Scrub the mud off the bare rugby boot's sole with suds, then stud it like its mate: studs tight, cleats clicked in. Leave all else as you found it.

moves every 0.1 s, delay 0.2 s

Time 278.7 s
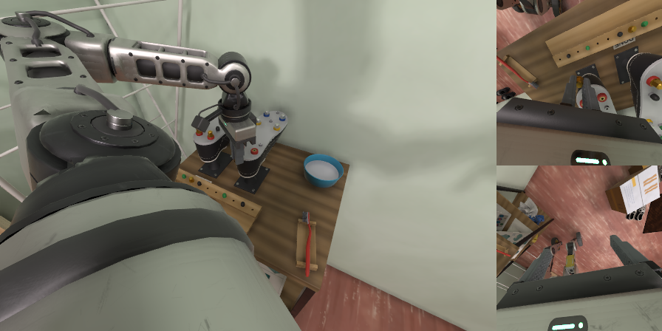C544 R606571216500600500552500415110e581486155 L494591348500600500444500583012e424525334 E558544

L505492506500457500500
L505493506500457500500
L506493507500456500500
L507494507500456500500
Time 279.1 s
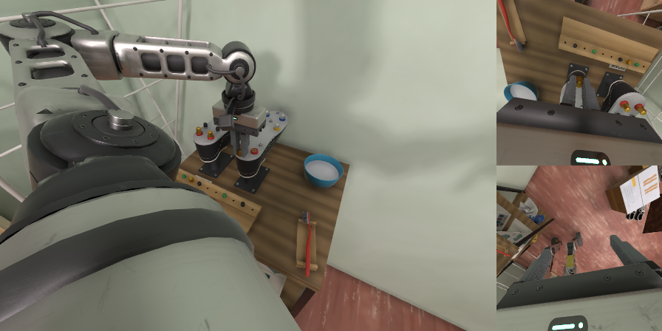C544 R606571216500600500552500415110e581486155 L496587351500600500405500531012e425525336 E558544

L507495508500457500500
L507496508500457500500
L507497508500456500500
L507498508500456500500
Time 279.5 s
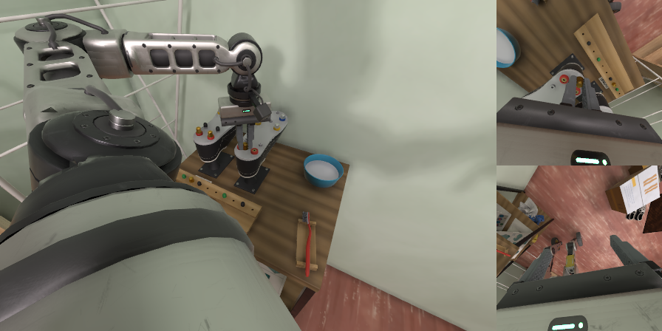C544 R606571216500600500552500415110e581486155 L499585354500600500406500466012e429527338 E558544

L507499509500457500500
L508499509500457500500
L508500509500457500500
L506503507500463500500
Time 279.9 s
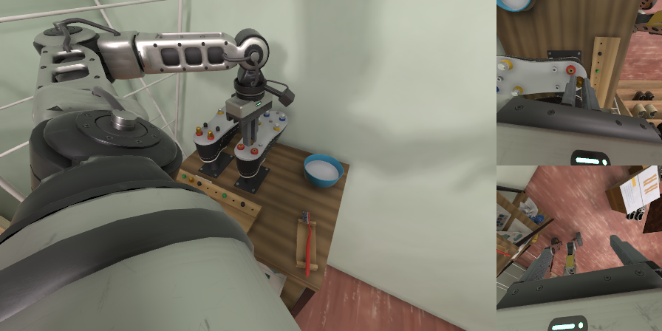C544 R606571216500600500552500415110e581486155 L503584358500600500454500411012e432529341 E558544

L505505505500471500500
L503504503500483500500
L501501501500494500500
hold
